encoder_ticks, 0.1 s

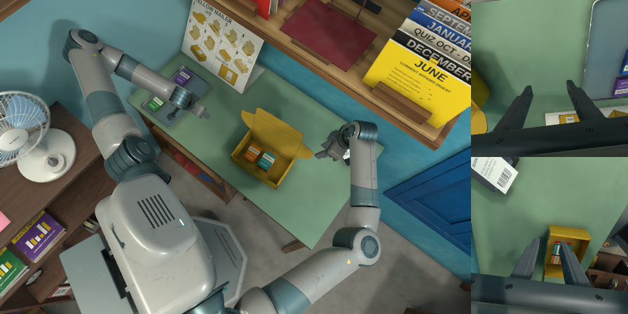R joints 74 6 -73 65 81 -89 -59, 680 64 255, -11 24 -97, -91 -41 0, 40. L joints 34 90 -78 129 36 -53 83, 384 519 134, 32 13 -94, -37 93 0, 68. Torso joints 838. Base. Camera 166 -136 1369, 18 30 -94, 86 -52 0
2885,2120,1221,2784,2974,1041,1378,40,2439,3077,1165,3516,2454,1447,2997,68,838,0,0,2048

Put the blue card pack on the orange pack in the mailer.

2885,2120,1221,2784,2974,1041,1378,40,2412,3152,1151,3434,2503,1598,2908,68,838,0,0,2048
